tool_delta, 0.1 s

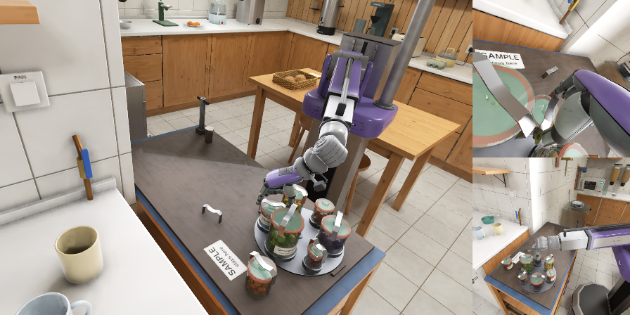R 171 569 652, 0 100 0, -98 0 20, 40, tips 15 5 122, 15 88 122, 7 33 70, -8 29 64, -17 31 56. Base. Camera 674, 6 54 84, 99 -11 0

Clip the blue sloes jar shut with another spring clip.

R500500500500500500485t502533494i503468498m500500500r500500500l501500501
